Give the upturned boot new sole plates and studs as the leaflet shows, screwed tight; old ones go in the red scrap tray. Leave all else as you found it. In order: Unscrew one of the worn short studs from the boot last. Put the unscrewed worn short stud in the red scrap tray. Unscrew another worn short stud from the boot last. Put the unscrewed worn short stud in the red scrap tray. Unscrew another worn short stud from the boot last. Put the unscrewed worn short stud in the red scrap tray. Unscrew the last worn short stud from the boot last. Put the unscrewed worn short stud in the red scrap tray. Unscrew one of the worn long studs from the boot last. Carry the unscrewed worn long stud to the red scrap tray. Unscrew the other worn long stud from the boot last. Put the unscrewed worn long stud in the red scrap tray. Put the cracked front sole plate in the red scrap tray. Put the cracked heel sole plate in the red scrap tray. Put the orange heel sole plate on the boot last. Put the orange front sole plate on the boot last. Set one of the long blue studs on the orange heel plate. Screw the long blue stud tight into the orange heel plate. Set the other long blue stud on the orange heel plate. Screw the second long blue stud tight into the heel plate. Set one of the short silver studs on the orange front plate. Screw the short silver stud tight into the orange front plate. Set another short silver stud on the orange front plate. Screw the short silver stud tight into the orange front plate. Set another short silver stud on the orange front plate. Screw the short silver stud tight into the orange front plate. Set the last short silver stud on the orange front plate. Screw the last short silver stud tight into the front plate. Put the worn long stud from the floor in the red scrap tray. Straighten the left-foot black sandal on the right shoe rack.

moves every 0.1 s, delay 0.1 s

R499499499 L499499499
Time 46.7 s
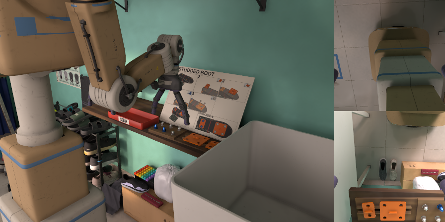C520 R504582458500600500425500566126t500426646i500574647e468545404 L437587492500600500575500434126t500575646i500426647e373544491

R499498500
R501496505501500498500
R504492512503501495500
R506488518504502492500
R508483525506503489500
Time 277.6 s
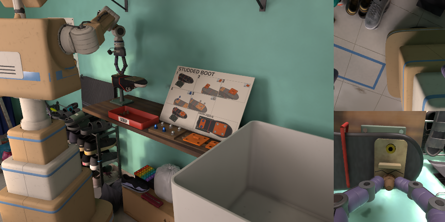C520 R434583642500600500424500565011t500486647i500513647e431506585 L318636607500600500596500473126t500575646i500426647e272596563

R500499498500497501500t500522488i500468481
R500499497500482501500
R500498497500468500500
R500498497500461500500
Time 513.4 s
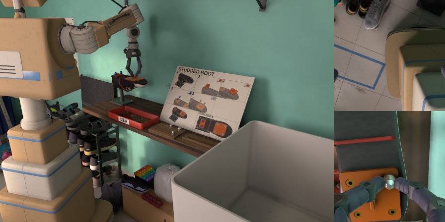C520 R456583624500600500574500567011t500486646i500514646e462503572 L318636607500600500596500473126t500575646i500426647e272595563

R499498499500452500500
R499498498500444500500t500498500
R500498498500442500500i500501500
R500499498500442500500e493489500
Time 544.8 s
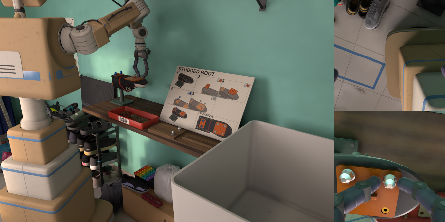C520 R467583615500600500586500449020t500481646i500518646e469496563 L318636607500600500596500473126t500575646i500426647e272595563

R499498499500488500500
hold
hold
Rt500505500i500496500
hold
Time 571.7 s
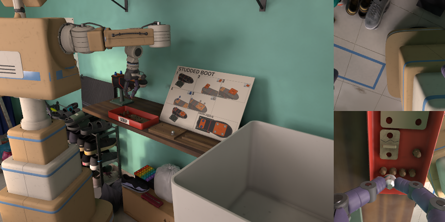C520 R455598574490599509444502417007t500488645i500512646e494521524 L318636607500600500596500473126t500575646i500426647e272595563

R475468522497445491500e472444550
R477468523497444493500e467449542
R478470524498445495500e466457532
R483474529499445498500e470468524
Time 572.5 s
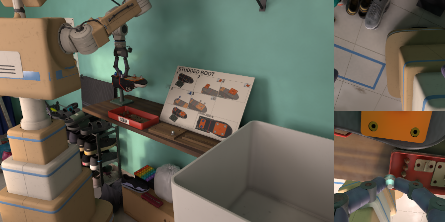C520 R443577599500600499587500450007t500488645i500512646e471489556 L318636607500600500596500473126t500575646i500426647e272595563

R511500536501453500500
R509506526501470500500
R506509515
R503507505
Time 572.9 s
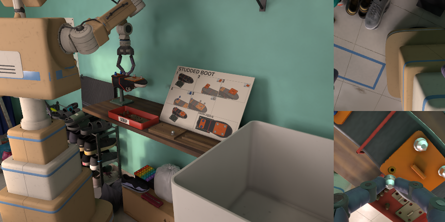C520 R447579613500600499600500503007t500488645i500512646e464490564 L318636607500600500596500473126t500575646i500426647e272595563

hold
hold
hold
hold
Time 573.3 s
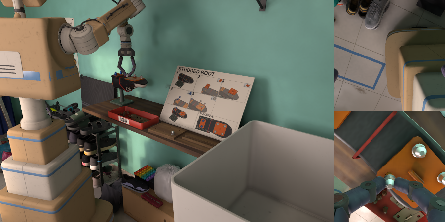C520 R447580614500600500600500503007t500488645i500512646e463491565 L318636607500600500596500473126t500575646i500426647e272595563

hold
hold
R500499498
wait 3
R499501499
R499504499
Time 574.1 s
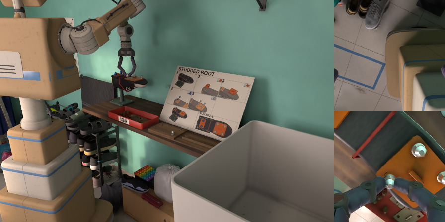C520 R448580614500600500600500503007t500488645i500512646e464491565 L318636607500600500596500473126t500575646i500426647e272595563

R499505499
R500504498
R500501498500504500500
R499500498500511500500
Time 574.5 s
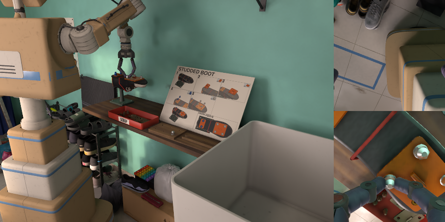C520 R447582614500600500600500503007t500488645i500512646e464492565 L318636607500600500596500473126t500575646i500426647e272595563

R499500499500529500500
R500499499500548500500
R500499498500558500500
R499500498500560500500
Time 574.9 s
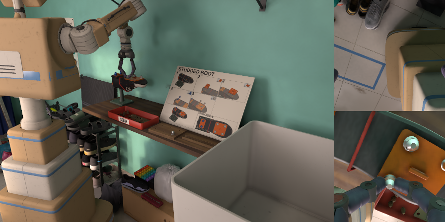C520 R447582614500600500596500473007t500488645i500512646e465494565 L318636607500600500596500473126t500575646i500426647e272595563

R499500499500560500500e500504502
R500499499500560500500
R499499498500559500500e498500502
R499500498500559500500
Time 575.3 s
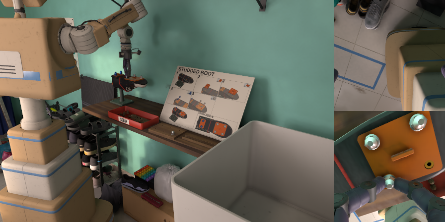C520 R447582614500600500541500409007t500488645i500512646e466497566 L318636607500600500596500473126t500575646i500426647e272595563

R499499498500559500500e497499502
R500499498500560500500
R500499498500559500500e498501502
R500499499500559500500e497499502
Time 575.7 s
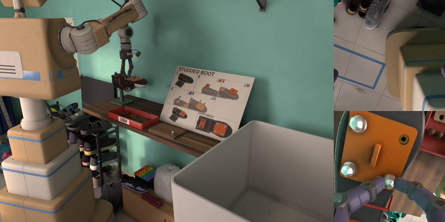C520 R447582614500600500447500415007t500488645i500512646e466497566 L318636607500600500596500473126t500575646i500426647e272595563

R499499498500560500500e497499502
R499499498500559500500e498500502
R500499498500560501500
R499499498500559501500e499501502
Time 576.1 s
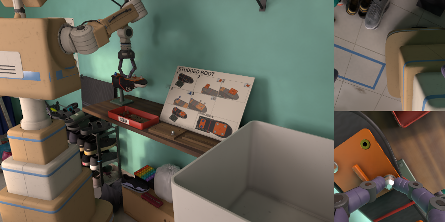C520 R447583614500600500403500475007t500488645i500512646e466496566 L318636607500600500596500473126t500575646i500426647e272595563

R499499498500559500500
R499499498500560500500e497499502
R499499498500559500500
R499499498500559500500e498499501
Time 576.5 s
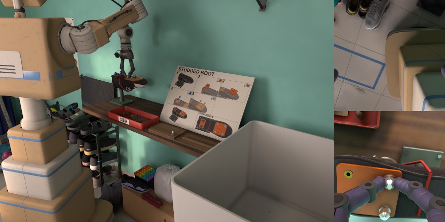C520 R448583614500600500426500567007t500488645i500512646e466497566 L318636607500600500596500473126t500575646i500426647e272595563

R499499498500559501500
R499499498500559500500e498499501
R499499498500558500500
R499499498500555500500e500504502
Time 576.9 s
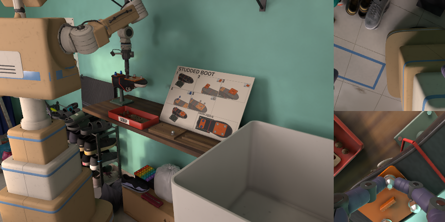C520 R448583614500600500503500600007t500488645i500512646e466497566 L318636607500600500596500473126t500575646i500426647e272595563

R499498499500535500500
R499496499500513500500
hold
hold
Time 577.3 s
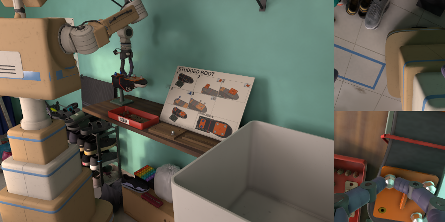C520 R447582614500600500553500585008t500488645i500512646e467497566 L318636607500600500596500473126t500575646i500426647e272595563

Rt500514493i500477488
R499497498500499500500t500505498i500492497
R499497498500496500500t500499500i500501500
R499497499500489500500t500497500i500503500
R500498499500471500500t500496500i500503500
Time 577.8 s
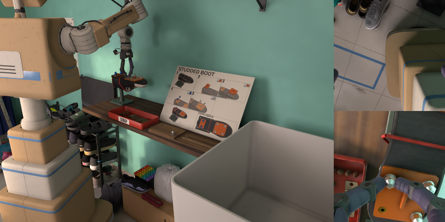C520 R447582614500600500551500586010t500487646i500514646e467497566 L318636607500600500596500473126t500575646i500426647e272595563

R500499499500453500500
R499500499500444500500e495492500
R499500499500442500500
R499499499500442500500
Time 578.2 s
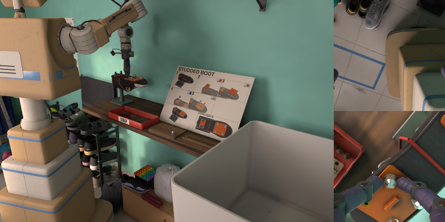C520 R448582614500600500494500600017t500483646i500517646e466495565 L318636607500600500596500473126t500575646i500426647e272595563

R499499499500442500500t500499500
R499499499500442500500i500501500
R500499499500441500500t500499500e500502501
R500498499500441500500
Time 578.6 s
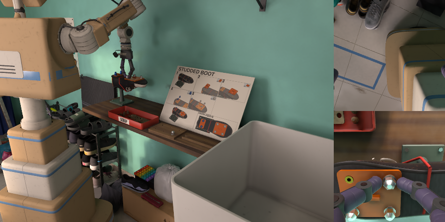C520 R447582614500600500428500569017t500483646i500517646e464492565 L318636607500600500596500473126t500575646i500426647e272595563

R500499499500441500500t500499500e500502501
R499499499500442500500
R499499499500442500500e500502501
R499498499500441500500
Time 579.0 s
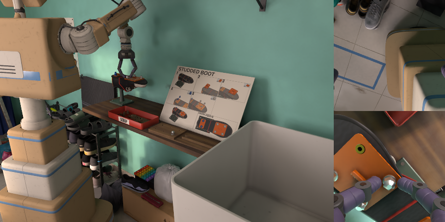C520 R448583614500600500402500479020t500482646i500518646e464493565 L318636607500600500596500473126t500575646i500426647e272595563

R500499499500442500500e500502501
R499498499500442500500
R499499498500441500500e500502501
R499499499501441500500
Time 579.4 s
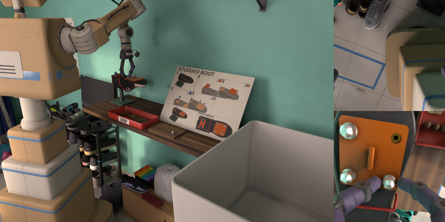C520 R447583614500600500452499412020t500481646i500518646e464493565 L318636607500600500596500473126t500575646i500426647e272595563

R500499499501442500500e500501501
R500498499500442500500
R500499499500441500500e499502502
R499499499500441500500
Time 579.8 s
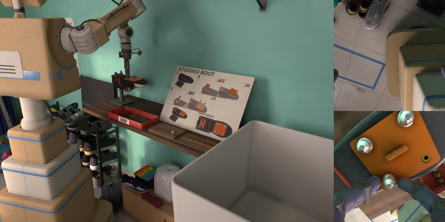C520 R447583614500600500535500406020t500481646i500518646e464492565 L318636607500600500596500473126t500575646i500426647e272595563

R499499499500441500500e500502501
R500498499501442500500
R500499499501445500500e501503501
R499499498500466500500
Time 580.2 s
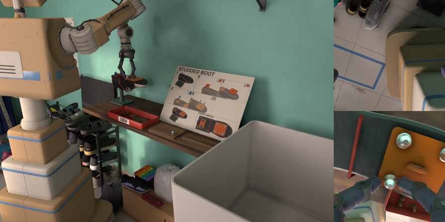C520 R447583614500600500594500466020t500481646i500518646e464492565 L318636607500600500596500473126t500575646i500426647e272595563

R500499498500488500500
R500498499
hold
Rt500504500i500495500
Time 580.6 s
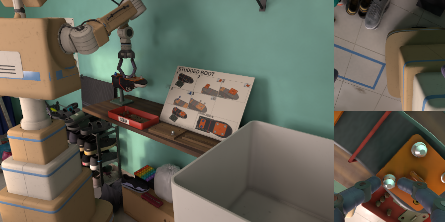C520 R448583614500600500600500496020t500481646i500518646e465493565 L318636607500600500596500473126t500575646i500426647e272595563

hold
Rt500504500
Rt500504500i500495500
Rt500499500i500499500
Rt500506497i500489495
R499499499t500514493i500479489
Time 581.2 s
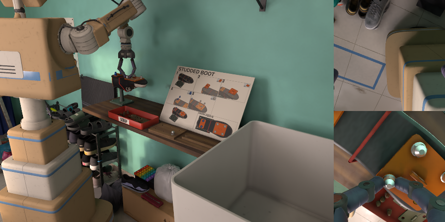C520 R448583614500600500600500496011t500486646i500513647e464493565 L318636607500600500596500473126t500575646i500426647e272595563

Rt500519491i500473485
Ri500474486
Rt500517492
R499498499500504500500
R499498499500524500500
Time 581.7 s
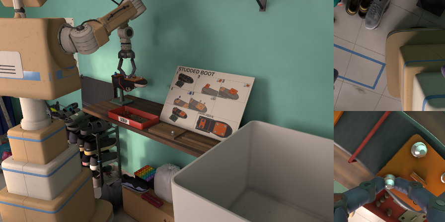C520 R447583614500600500600500496008t500487645i500512646e464493565 L318636607500600500596500473126t500575646i500426647e272595563

R499498499500546500500
R499498499500557500500
R499498499500560500500
R499498499500560500500e499502502
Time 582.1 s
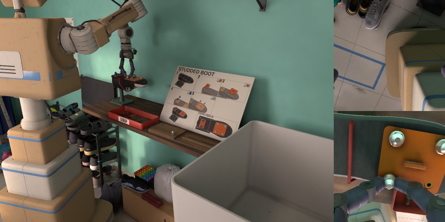C520 R447583614500600500583500444008t500487645i500512646e466496565 L318636607500600500596500473126t500575646i500426647e272595563

R500498499500559500500
R500498499500560500500e497499502
R500498499500559500500
R500498499500560500500e497499502
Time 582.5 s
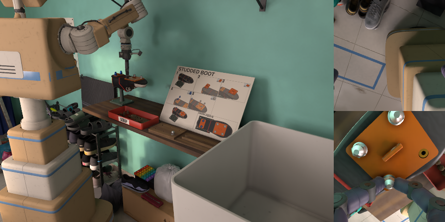C520 R447583614500600500500500400008t500487645i500512646e466497565 L318636607500600500596500473126t500575646i500426647e272595563

R500498499500560500500
R500498499499559500500e497499502
R500498498500559500500
R500498498500558500500e498498501
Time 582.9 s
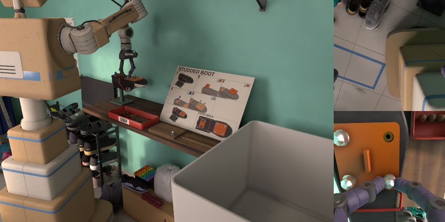C520 R447583614500600500430500429008t500487645i500512646e466497566 L318636607500600500596500473126t500575646i500426647e272595563

R500498498500558500500
R499498498500559500500e497499502
R500498498500559500500
R499498498500560500500e497499502
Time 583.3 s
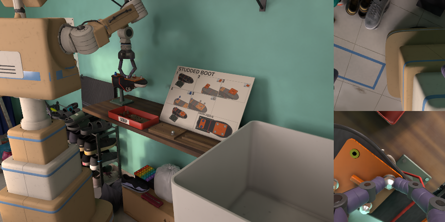C520 R447583614500600500402500517008t500487645i500512646e466497566 L318636607500600500596500473126t500575646i500426647e272595563

R499498498500560500500
R499498498500559500500e498500502
R499498498500560501500e498498501
R499498498500559501500
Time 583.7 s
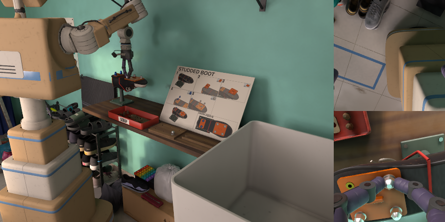C520 R448583614500600500451500587008t500487645i500512646e466497566 L318636607500600500596500473126t500575646i500426647e272595563

R499498498500559500500e499502502
R499498498500559500500
R499498499500556500500e500504502
R499498499500536500500
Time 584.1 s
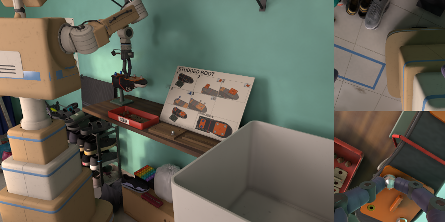C520 R448583614500600500535500594008t500488645i500512646e467497566 L318636607500600500596500473126t500575646i500426647e272595563

R499498499500513500500
hold
hold
hold
hold
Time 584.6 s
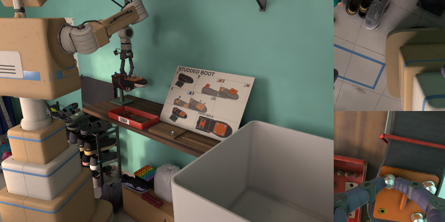C520 R448583614500600500554500584008t500487645i500512646e467498566 L318636607500600500596500473126t500575646i500426647e272595563

hold
R498497499
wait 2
Rt500512495i500480491
R498497499500499500500t500504498i500493497
R498497499500496500500t500499500i500501500
R499497499500489500500t500497500i500503500
R499497499500471500500
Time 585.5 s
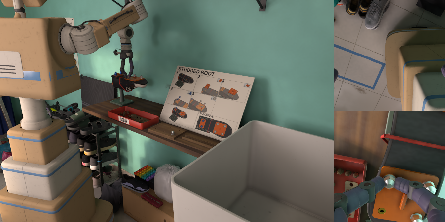C520 R447583614500600500552500586010t500486645i500513646e467498566 L318636607500600500596500473126t500575646i500426647e272595563

R499498499500452500500
R499498499500443500500t500499500e494491500
R499499499500443500500
R500498499500442500500
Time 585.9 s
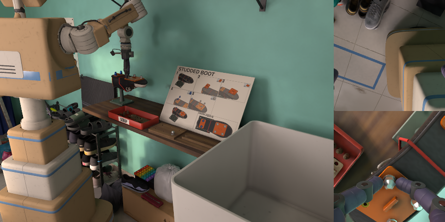C520 R447582614500600500504500600015t500484645i500516646e465495566 L318636607500600500596500473126t500575646i500426647e272595563

R500498499500442500500i500501500
R500498499501442500500t500499500i500502500
R499499498500442500500e498499501
R499499498500442500500
